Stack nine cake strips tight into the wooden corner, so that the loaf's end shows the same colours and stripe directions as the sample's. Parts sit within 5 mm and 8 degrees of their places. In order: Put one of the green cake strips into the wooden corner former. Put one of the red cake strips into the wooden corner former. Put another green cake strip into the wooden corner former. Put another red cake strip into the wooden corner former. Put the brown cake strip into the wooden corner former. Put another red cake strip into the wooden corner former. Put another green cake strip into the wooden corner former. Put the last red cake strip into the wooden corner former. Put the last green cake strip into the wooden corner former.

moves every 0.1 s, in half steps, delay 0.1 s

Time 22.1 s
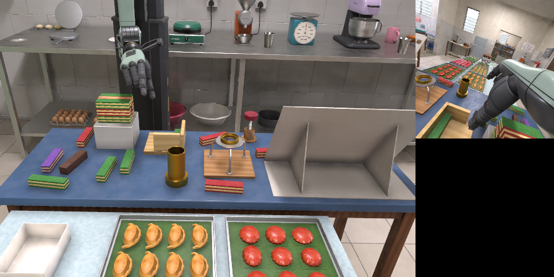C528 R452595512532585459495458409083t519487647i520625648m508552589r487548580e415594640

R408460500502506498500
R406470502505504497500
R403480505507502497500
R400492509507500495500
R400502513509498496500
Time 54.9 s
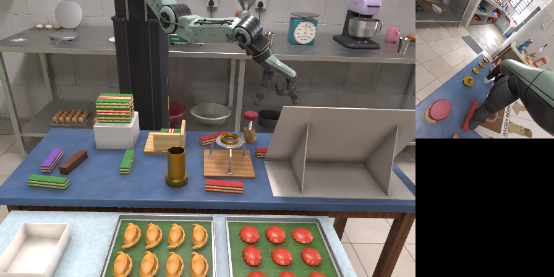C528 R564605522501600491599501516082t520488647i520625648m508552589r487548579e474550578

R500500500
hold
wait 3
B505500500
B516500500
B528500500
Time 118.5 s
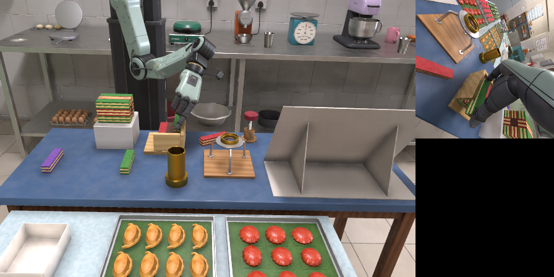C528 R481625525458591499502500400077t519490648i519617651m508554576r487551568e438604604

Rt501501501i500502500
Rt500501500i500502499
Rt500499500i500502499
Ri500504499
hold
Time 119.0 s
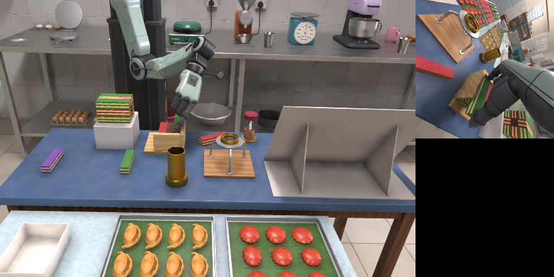C528 R481625525458591499502500400080t519489648i518621649m508554576r487551568e438604605

Rt501499500i501503500m500499504r500499503
Rm500500507r500498507
Rm500500507r500497508
Rt500499500i500502500m500500507r500499507
R498498500492500500500m500499506r500500505
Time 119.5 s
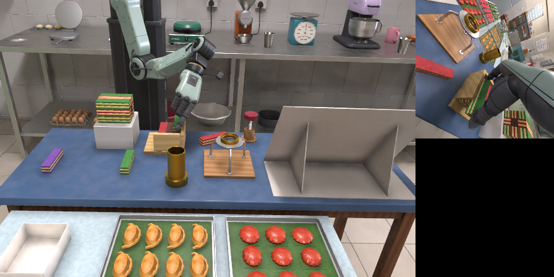C528 R481625525458591499502500400082t519487648i519623649m508554585r487548576e438604605

R495494497478500500500m500499505r500500503
R494494489478500500500i500501500
R494500476488500500500
R496504471
R500504471498500500500
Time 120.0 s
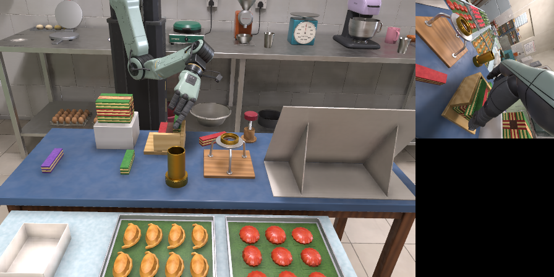C528 R480625520458590487501487401083t519486647i519625648m508553589r487548579e435605607

R502500478
R501498486
hold
Rt501504501
R500502498t501505502
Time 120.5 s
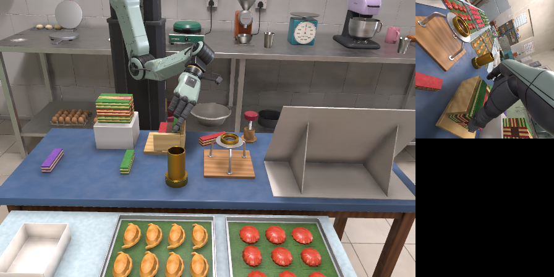C528 R480625517458590487502486401086t519484646i519625648m508553589r487548579e436604605

Rt501506502
Rt501507502
hold
R501500506t501508502
R499498514
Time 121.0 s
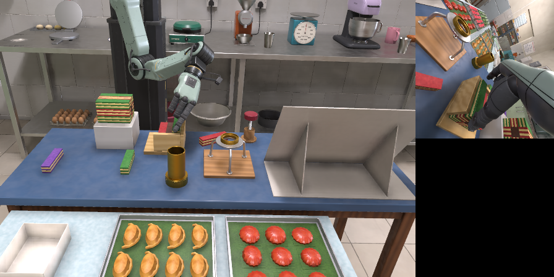C528 R480625517458590487502486401084t519486647i519625648m508553589r487548579e436604605

R498488520t501506502
R498476522t501505502
R501472516497500495500t500498500
R502472511492502490500t499495499
R503480507487504483500
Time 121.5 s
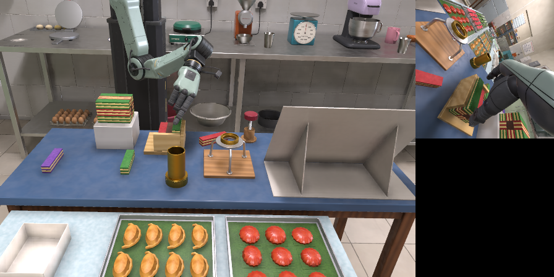C528 R480619521462591484500483402080t520490648i519625648m508553589r487548579e435605608

R505488505484506477500
R505494505483506474500
R507496505481506472500
R509498508481508470500
R511498508483508470500
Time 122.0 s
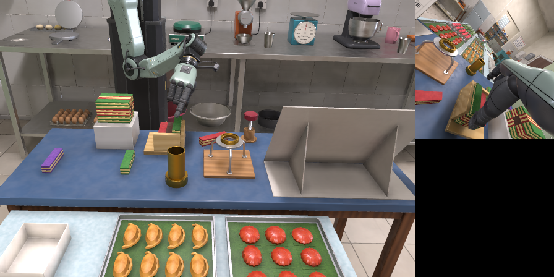C528 R483617523484594470488468406083t519487647i519625648m508553589r487548579e427607614

R513500507485508471500
R513500507486508469500
R513502507488510469500
R517502505490512469500
R522506504492514470500
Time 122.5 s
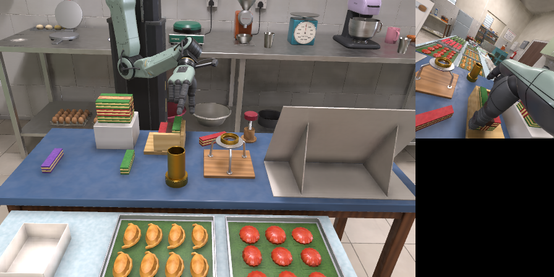C528 R488617524508591459469463412083t519487647i519625648m508553589r487548579e421608618

R524508505496518471500
R526510505498520471500
R529510506499520473500
R533510507503522474500
R537510509505522474500
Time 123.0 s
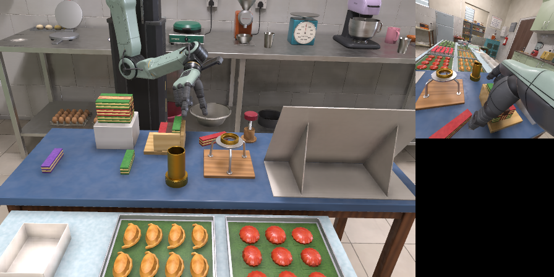C528 R497619525524586454444474421083t519487647i519625648m508553589r487548579e425608617

R537512511507524477500
R536512513508526479500
R536514513512528482500
R534516513513528484500
R528518512513526488500
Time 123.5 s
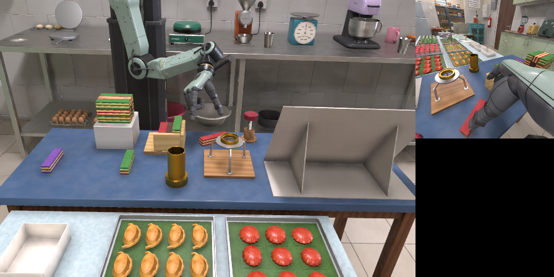C528 R507623529529584454422493438083t519487647i519625648m508553589r487548579e437605612

R522520511512522492500
R517524505509516496500
R512528502505510497500
R504520501502506498500
R500508500
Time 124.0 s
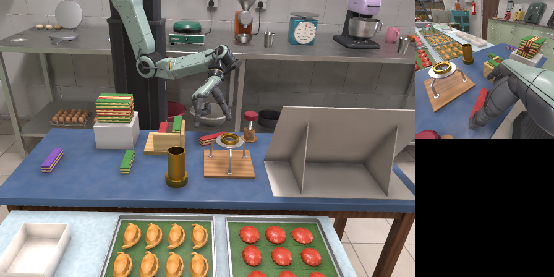C528 R511630530526585455414500449083t519487647i519625648m508553589r487548579e444603609

hold
hold
R502520498
R503542495
R503546495
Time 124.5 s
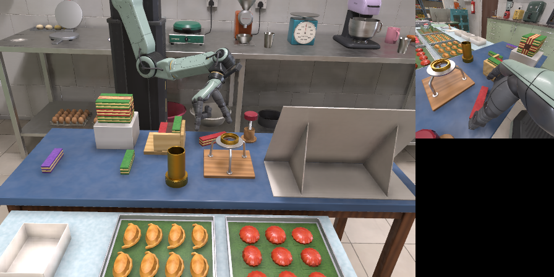C528 R511633530526586455414500449083t519487647i519625648m508553589r487548579e444603609

R503540496
R503530496
R501522496
hold
R500502500
